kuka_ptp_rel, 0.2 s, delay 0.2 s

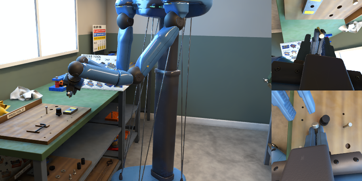R joints 1 -1 119 21 -80 -48, 536 -145 984, 58 34 -74, 70 -68 24, 6. L joints -16 33 73 50 -102 73, 549 -92 1016, -24 -71 -66, 74 -57 35, 28. Torso joints 733. Base. Camera 1192 1191 1376, -63 -73 -24, -76 65 2

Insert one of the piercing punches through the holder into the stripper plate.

R: PTP_REL {A1 -0.35, A2 -0.16, A3 0.22, A4 -0.19, A5 0.30, A6 -1.23}
R: GRIP(0.0)
L: PTP_REL {A1 0.02, A2 0.05, A3 -0.12, A4 0.00, A5 0.03, A6 -0.05}
